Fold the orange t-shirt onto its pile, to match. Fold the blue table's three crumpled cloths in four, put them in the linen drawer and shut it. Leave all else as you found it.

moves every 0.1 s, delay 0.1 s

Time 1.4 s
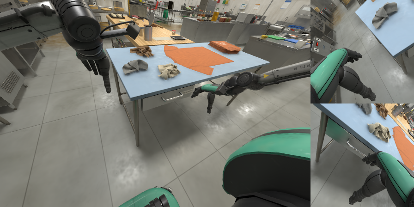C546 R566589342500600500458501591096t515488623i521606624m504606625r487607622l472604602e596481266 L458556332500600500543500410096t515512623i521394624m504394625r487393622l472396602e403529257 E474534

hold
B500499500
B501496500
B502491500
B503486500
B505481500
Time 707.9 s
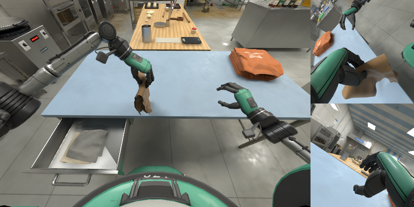C553 R575593331468562572482422559049t515515624i521579626m504579626r488580622l472582609e613564203 L483580338500600500401500513000t517456622i522441625m504441625r487445621l472444609e401554287 E500548

L484499484
L483499484499501500500
L483500483
L483500483500501501500
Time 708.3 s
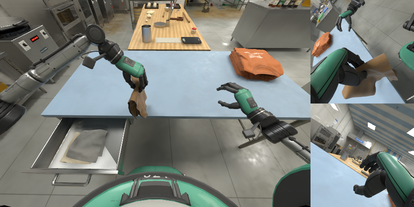C553 R575593331468562572482422559049t515515624i521579626m504579626r488580622l472582609e613564203 L476580331500600500401500515000t517456622i522441625m504441625r487445621l472444609e393554281 E500548

L483500483500501501500
L482500483e483494483
L482500483499501500500e482493481
L481501482
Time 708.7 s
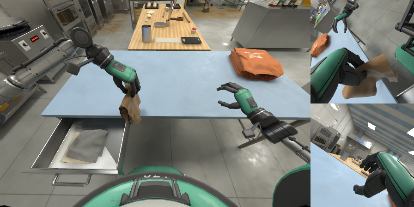C553 R575593331468562572482422559049t515515624i521579626m504579626r488580622l472582609e613564203 L469580325500600500401500516000t517456622i522441625m504441625r487445621l472444609e388552276 E500548

L480502481
L479503480500501500500
L479505479
L478506479
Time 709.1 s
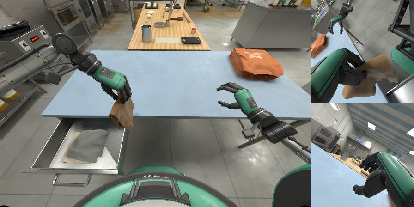C553 R575593331468562572482422559049t515515624i521579626m504579626r488580622l472582609e613564203 L461581317500600500401500517000t517456622i522441625m504441625r487445621l472444609e380550266 E500548

L478508479
L479509480
L480510481
L482510483
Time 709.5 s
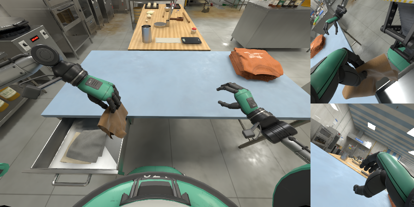C553 R575593331468562572482422559049t515515624i521579626m504579626r488580622l472582609e613564203 L451585307500600500401500517000t517456622i522441625m504441625r487445621l472444609e372542250 E500548

L484511485499501500500
L486512488
L488512490
L491514493
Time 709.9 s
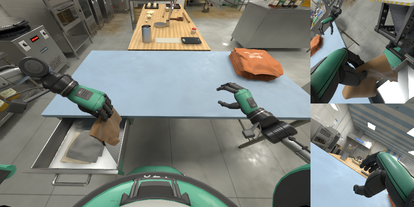C553 R575593331468562572482422559049t515515624i521579626m504579626r488580622l472582609e613564203 L444590301500600500402500518000t517456622i522441625m504441625r487445621l472444609e370537243 E500548

L493516493
L494519494
L495521494
L495522495
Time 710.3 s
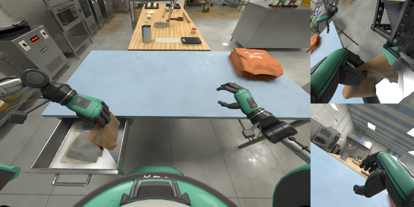C553 R575593331468562572482422559049t515515624i521579626m504579626r488580622l472582609e613564203 L441598298500600500402500518000t517456622i522441625m504441625r487445621l472444609e369535240 E500548

L496522495
L496522496
L495522497
L495521498
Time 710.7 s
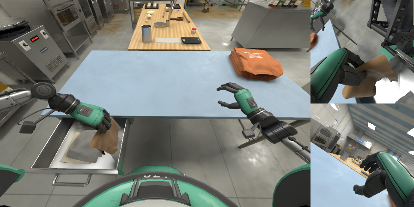C553 R575593331468562572482422559049t515515624i521579626m504579626r488580622l472582609e613564203 L439608296500600500402500518000t517456622i522441625m504441625r487445621l472444609e369536240 E500548

L494519499
L493517500
L492516500500500499500
L492515500
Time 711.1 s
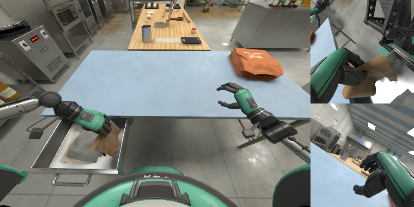C553 R575593331468562572482422559049t515515624i521579626m504579626r488580622l472582609e613564203 L436616296500600500402500518000t517456622i522441625m504441625r487445621l472444609e369538240 E500548

L491514500500500499500
L490513500499500499500
L490512500499500499500
L489512501500500499500
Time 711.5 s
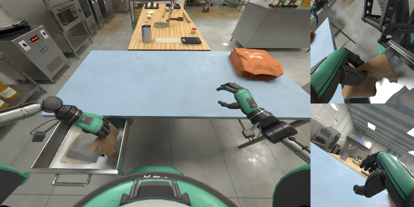C553 R575593331468562572482422559049t515515624i521579626m504579626r488580622l472582609e613564203 L433621296501600499402502518000t517456622i522441625m504441625r487445621l472444609e369539240 E500548

L488511501500500499500
L487510500499500498500
L487510500
L486510501500500499500
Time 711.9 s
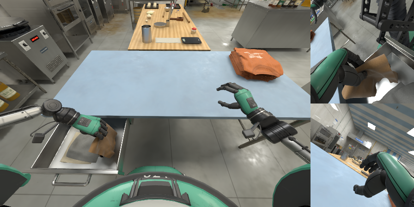C553 R575593331468562572482422559049t515515624i521579626m504579626r488580622l472582609e613564203 L427627296504600498402504518000t517456622i522441625m504441625r487445621l472444609e370540240 E500548

L485509501500500499500
L483508501499500498500
L483507500
L484507500499500499500
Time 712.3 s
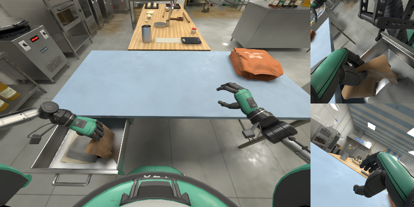C553 R575593331468562572482422559049t515515624i521579626m504579626r488580622l472582609e613564203 L420631297506600497402507518000t517456622i522441625m504441625r487446621l472444609e370541240 E500548

L485507501499500499500
L485507501
L486507501500500499500
L487506500500500498500
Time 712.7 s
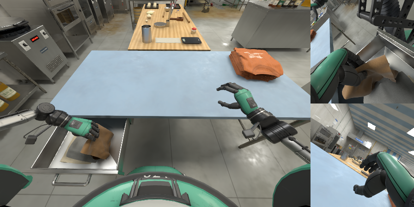C553 R575593331468562572482422559049t515515624i521579626m504579626r488580622l472582609e613564203 L414634297508600496402508518000t517456622i522441625m504441625r487446621l472444609e370542240 E500548

L488506500
L488505500499500499500
L488505501
L488505501500500499500
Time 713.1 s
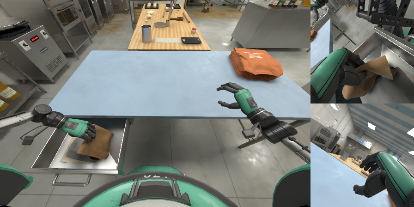C553 R575593331468562572482422559049t515515624i521579626m504579626r488580622l472582609e613564203 L410636297510599495402511518000t517456622i522441625m504441625r487446621l472444609e370543241 E500548

L489505500500500499500
L491504500
L491503501499500499500
L491503501
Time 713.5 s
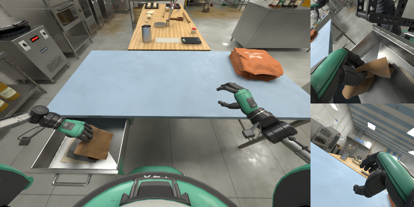C553 R575593331468562572482422559049t515515624i521579626m504579626r488580622l472582609e613564203 L405638297512599495402513518000t517456622i522441625m504441625r487446621l472444609e371545242 E500548

L492503500500500499500
L493503500
L494502500
L496501500
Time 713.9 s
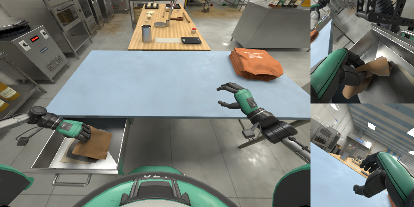C553 R575593331468562572482422559049t515515624i521579626m504579626r488580622l472582609e613564203 L401639298513599495403514517000t517456622i522441625m504441625r487446621l472444609e371546242 E500548

hold
hold
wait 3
L498500500499500499500
L496501501
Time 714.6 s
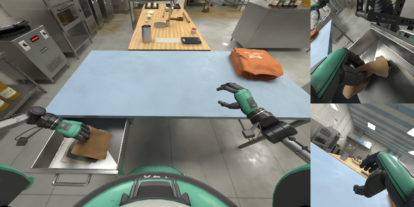C553 R575593331468562572482422559049t515515624i521579626m504579626r488580622l472582609e613564203 L400640297513599494403514518000t517456622i522441625m504441625r487445621l472444609e371546242 E500548

L495502501
L494502500
L492502500499499499500
L491502501
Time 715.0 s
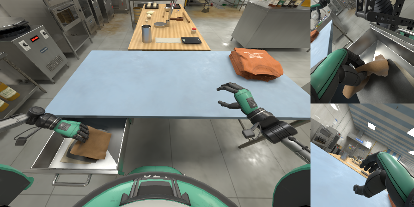C553 R575593331468562572482422559049t515515624i521579626m504579626r488580622l472582609e613564203 L398641298515599493403516517000t517456622i522441625m504441625r487445621l472444609e371548243 E500548

L491503501499500499500
L490504500498500499500
L489504500498500499500
L489503501499500499500e502504507
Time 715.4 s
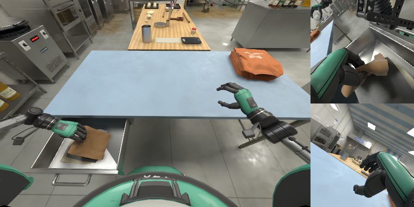C553 R575593331468562572482422559049t515515624i521579626m504579626r488580622l472582609e613564203 L393642298516598491403518516000t517456622i522441625m504441625r487446621l472444609e372551244 E500548

L489503501499500499500
L488504501498499499500
L488504500
L488504501499500499500
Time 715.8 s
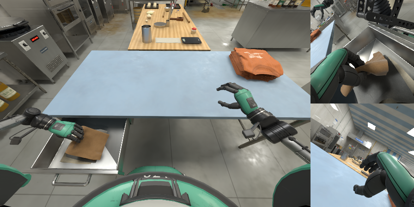C553 R575593331468562572482422559049t515515624i521579626m504579626r488580622l472582609e613564203 L389644298518598489403520515000t517456622i522441625m504441625r487446621l472444609e373552246 E500548

L488504501499500500500
L489504501498500500500
L488503501
L489503500499500500500
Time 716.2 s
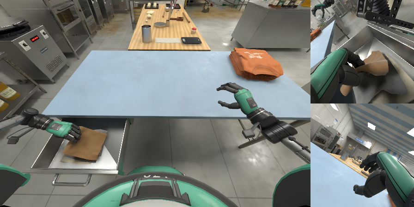C553 R575593331468562572482422559049t515515624i521579626m504579626r488580622l472582609e613564203 L384645298519597487403521514000t517456622i522441625m504441625r487446621l472444609e375556249 E500548

L490502500
L492502500499500500500
L492502501
L493502501499499499500
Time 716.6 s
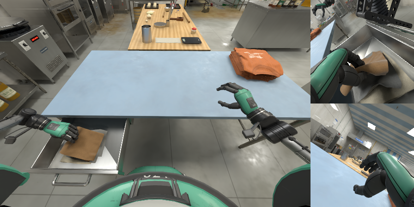C553 R575593331468562572482422559049t515515624i521579626m504579626r488580622l472582609e613564203 L380646299519597486403521514000t517456622i522441625m504441625r487446621l472444609e377559252 E500548

L494502500
L496502500
hold
hold
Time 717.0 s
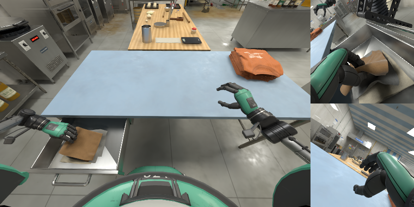C553 R575593331468562572482422559049t515515624i521579626m504579626r488580622l472582609e613564203 L378647299520597486403522513000t517456622i522441625m504441625r487446621l472444609e378560253 E500548

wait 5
L499501500
L499502500
L499503500
L499505500
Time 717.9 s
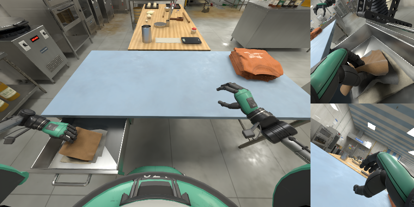C553 R575593331468562572482422559049t515515624i521579626m504579626r488580622l472582609e613564203 L378648299520597486403522513000t517456622i522441625m504441625r487446621l472444609e379561254 E500548

L499506500501500500500
L499506500
L498507500501500500500
L499507500
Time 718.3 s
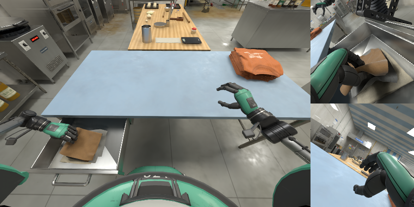C553 R575593331468562572482422559049t515515624i521579626m504579626r488580622l472582609e613564203 L377650299520597487403522513000t517456622i522441625m504441625r487446621l472444609e380563255 E500548

L499507500501501501500
L499506500
L499506500501500500500
L499505500501500500500
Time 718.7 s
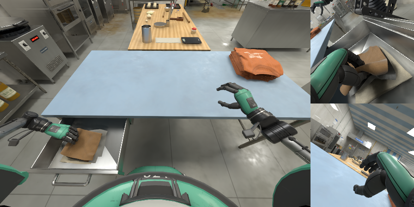C553 R575593331468562572482422559049t515515624i521579626m504579626r488580622l472582609e613564203 L377653299520597488403521514000t517456622i522441625m504441625r487446621l472444609e382565257 E500548

L499504500
L500503500
L500502500
hold
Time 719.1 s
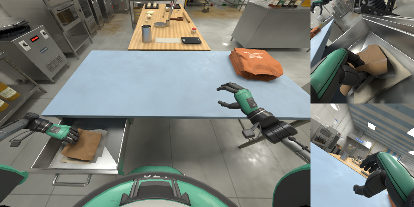C553 R575593331468562572482422559049t515515624i521579626m504579626r488580622l472582609e613564203 L377655299520597488403521514000t517456622i522441625m504441625r487446621l472444609e383567258 E500548

hold
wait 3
L499499500t500492497i499509497l500499500
L499498500t499498499i499506498m500502499r500498500l500498500
Lt499508502i499500500m500499500r500494500l500494500
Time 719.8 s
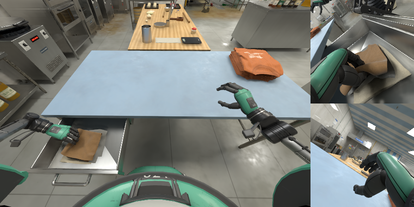C553 R575593331468562572482422559049t515515624i521579626m504579626r488580622l472582609e613564203 L376655299520597488403521514000t517456622i522441625m504441625r487445621l473444609e383567258 E500548

L500498500t498510502i500499500m500498500r500494500l500493500
L499498500t499513502i500495500m500495501r500493500l500492500
Lt499508501l500495500
L499498500t500506500i500496500m500496500r500496500l500496500
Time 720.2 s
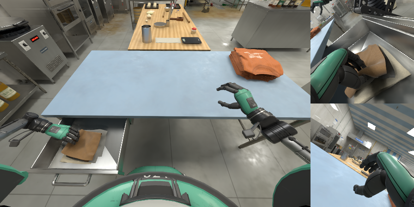C553 R575593331468562572482422559049t515515624i521579626m504579626r488580622l472582609e613564203 L376654299520597488403521514017t515469624i521437625m504437625r487437621l473434609e383566258 E500548

Lt500504500i500496500m500496500r500496500l500496500
L499498500t500504500i500496500m500496500r500495500l500496500
L500498500t500504500i500495500m500496500r500495500l500496500
L499497500501500501500t500504500i500496500m500496500r500496500l500496500
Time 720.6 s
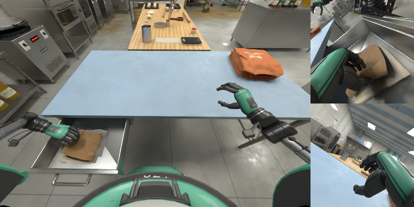C553 R575593331468562572482422559049t515515624i521579626m504579626r488580622l472582609e613564203 L376654299520597488403521514027t515474624i521432625m504432625r487431621l473430609e383566258 E500548

L499497500t500505500i500495500m500495500r500496500l500495500
L499497499t500504500m500496500r500496500
L500497500t500505500i500495500m500495500r500495500l500495500
L499497500500500501500t500504500
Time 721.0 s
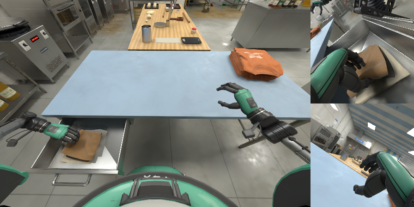C553 R575593331468562572482422559049t515515624i521579626m504579626r488580622l472582609e613564203 L375653299519598489403520515036t515478624i521428625m504428625r487427621l473425609e381564256 E500548

L499497500t500506500i500495500m500494500r500495500l500495500
L500495500m500496500
L500493500500499501500t501504500i500496500m500496500r500496500l500496500
L501491500501499502500t501503500i500497500m500497500r500497500l500497500
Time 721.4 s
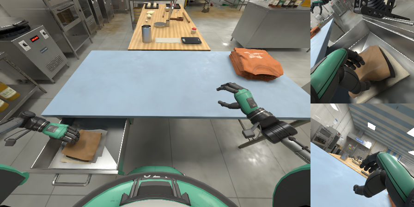C553 R575593331468562572482422559049t515515624i521579626m504579626r488580622l472582609e613564203 L375651299517598489403519514049t515485624i521422625m504421625r487421621l473419609e379562254 E500548

L501488499
L502485499501500501500t500502500i500498500r500498500l500498500
L503483499502500502500m500499500
L503482499502499502500t500502500
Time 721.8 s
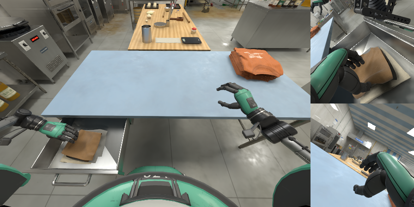C553 R575593331468562572482422559049t515515624i521579626m504579626r488580622l472582609e613564203 L376645299514599491402515514053t515487624i521419625m504419625r487419621l473416609e375556249 E500548

L503483499501497502500t500501500i500499500
L503484499501496502500
L504484498501495502500
L505483498501495502500
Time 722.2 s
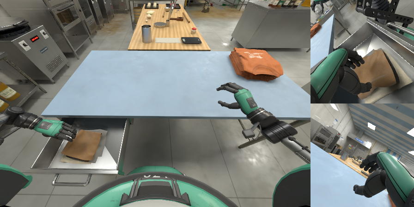C553 R575593331468562572482422559049t515515624i521579626m504579626r488580622l472582609e613564203 L377639298512599494401512510055t515488624i521418625m504419625r487418621l473416609e372550245 E500548

L506482497501495502500
L506483496501495502500
L507483496501495501500
L507484496501495501500
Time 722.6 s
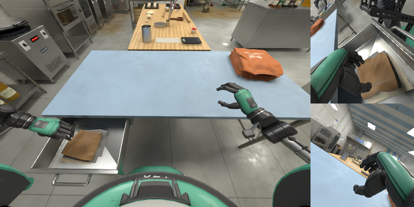C553 R575593331468562572482422559049t515515624i521579626m504579626r488580622l472582609e613564203 L380631297508600496400509502055t515488624i521418625m504418625r487418621l473416609e369538238 E500548

L507484495501495502500
L507485495501496502500
L507485495501496501500
L507486496501496501500
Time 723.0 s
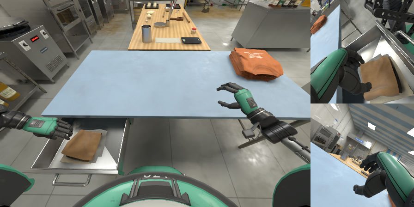C553 R575593331468562572482422559049t515515624i521579626m504579626r488580622l472582609e613564203 L382625295506600498400506497055t515488624i521418625m504418625r487418621l473416609e369531235 E500548

L507486496501497501500e501485489
L507487496501497501500
L506488496500497501500
L504492497500498501500
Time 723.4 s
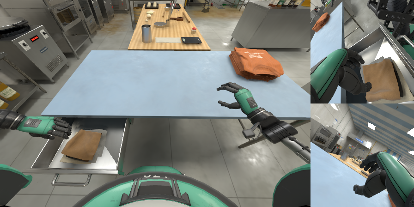C553 R575593331468562572482422559049t515515624i521579626m504579626r488580622l472582609e613564203 L385619293504600500400504491055t515488624i521418625m504418625r487418621l473416609e369522230 E500548

L502496499
hold
hold
L504500501500498501500
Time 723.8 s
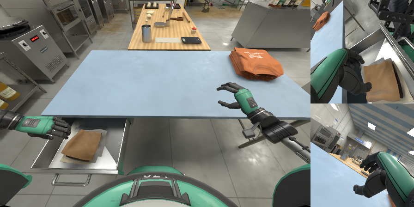C553 R575593331468562572481422559049t515515624i521579626m504579626r488580622l472582609e613564203 L386618293503600500401503490055t515488624i521418625m504418625r487418621l473416609e369521229 E500548

L508500502501497503500t500499500i500501500l500501500
L510501503501496504500m500501500
L511501503501496504500r500501500l500501500
L513501504501496504500t500495500i500502500m500502500
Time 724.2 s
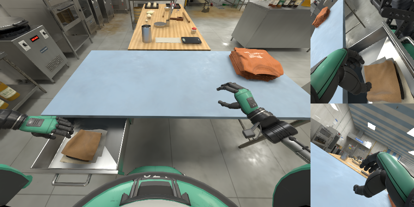C553 R575593331468562572482422559049t515515624i521579626m504579626r488580622l472582609e613564203 L389618294498600501401499485054t515487624i521419625m504419625r487418621l473417609e370519228 E500548

L513501504502495505500t500499500i500501500m500501500r500502500l500501500
L514501504502494505500t500495500i500503500m500502500
L515501504502494505500t500501500i499500500m500501500l500502500
L517502504503494504500t500501500i500501500
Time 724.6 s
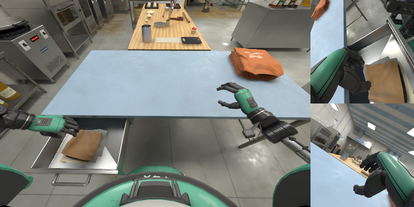C553 R575593331468562572481422559049t515515624i521579626m504579626r488580622l472582609e613564203 L395619296491600503403492477048t515484624i521421625m504421625r487420621l473418609e370517228 E500548

L517502504504494504500t500501500r500502500l499502500
L517502504505493504500t500495500i500503500m500501500
L518502503505493504500t500498500i500502500m500502500l500501500
L518502503505493503500t500496500i500502500r500501500l500501500
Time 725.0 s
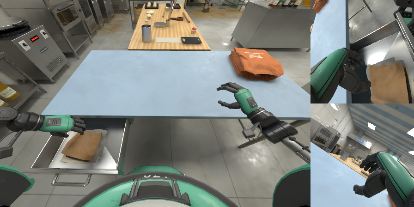C553 R575593331468562572481422559049t515515624i521579626m504579626r488580622l472582609e613564203 L402620298484598508406488467045t515482624i521423625m504422625r487422621l472420609e371514228 E500548

L517502502506493502500t499500500m500502500r500502500
L517501502507493501500t500497500i500502500l500501500
L516501501507494500500t500501500i500500501r500502500l500502500
L515501501508494499500t500496500i500502500m500501500
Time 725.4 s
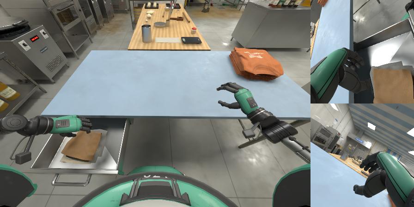C553 R575593331468562572482422559049t515515624i521579626m504579626r488580622l472582609e613564203 L408621299481597514410489458042t515481624i521424625m504424625r487423621l472421609e371512229 E500548

L514500500508493499500t500501500i500501500r500501500l500502500
L514500499508494497500t500501500m500502500
L514501498509496496500t500501500m499500500r500501500l500501500e509483528
L511501499510496495500i500501500m500501500e504494517
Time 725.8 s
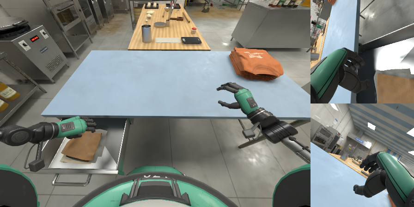C553 R575593331468562572482422559049t515515624i521579626m504579626r488580622l472582609e613564203 L415621299483595526414499449041t515481624i521425626m504425625r487425621l473423609e375504239 E500548

L510501498509496494500r500502500l500501500
L509500499510495493500t500495500i500503500m500502500
L508500498510495493500t500498500i500502500m500502500l500502500
L507500498510496493500t500496500i500503500l500501500
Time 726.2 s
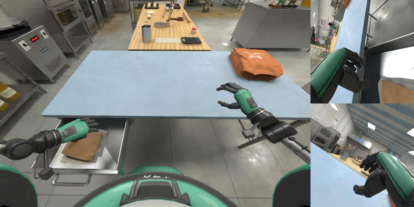C553 R576593331468562572481422559049t515515624i521579626m504579626r488580622l472582609e613564203 L419621299490592538418514444036t515478624i521428625m504427625r487427621l473424609e374507240 E500548

L506501499510496493500t500501500i500500499
L505501499511496492500t500501500i500499500
L504502497511496491500i500499500
L503502496511497490500
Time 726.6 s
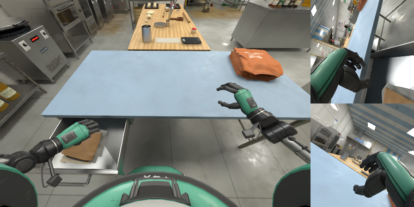C553 R575593331468562572482422559049t515515624i521579626m504579626r488580622l472582609e613564203 L421622299498585552424533443036t515479624i521427625m504427625r487427621l473425609e371513238 E500548

L503501495511497489500
L502501495511497489500
L501502494511496489500
L500502493511496489500
